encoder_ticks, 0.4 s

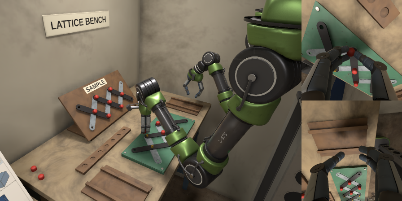R joints 35 -5 141 22 -101 156, 373 -376 95, -1 0 -100, -100 -1 1, 35, tips 0 -26 145, 12 25 146, -12 26 147. L joints -22 9 118 19 -96 153, 471 31 56, -5 7 -100, 55 -83 -9, 9, tips 0 13 145, 12 -15 147, -12 -11 146. Torso joints 566. Base. Camera 119 702 613, 39 -79 -47, -88 -46 5
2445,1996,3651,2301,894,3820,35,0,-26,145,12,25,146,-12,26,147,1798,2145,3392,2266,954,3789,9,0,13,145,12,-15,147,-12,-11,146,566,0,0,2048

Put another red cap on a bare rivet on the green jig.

2445,1996,3651,2301,895,3820,35,0,-26,145,12,24,147,-12,25,147,1775,2133,3398,2262,966,3801,0,0,-1,139,12,-1,142,-12,-1,141,566,0,0,2048
